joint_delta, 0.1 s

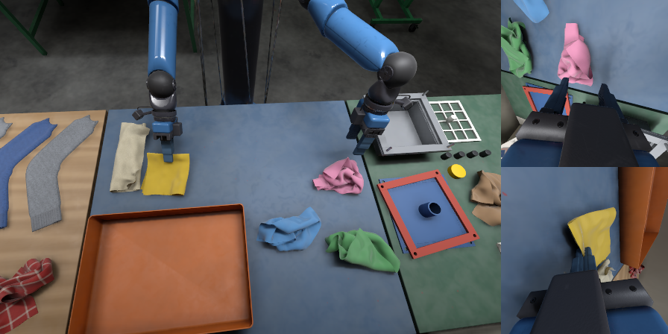R joints 0 -19 86 -1 -23 -89, 430 -218 29, 69 -1 -72, 72 0 69, 4. L joints 29 -9 106 9 -81 -119, 410 357 128, 31 0 -95, -95 1 -31, 59. Torso joints 840. Base. Camera 738 10 704, -39 5 -92, 0 100 6

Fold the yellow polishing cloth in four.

R496496488487528513496 B500500500
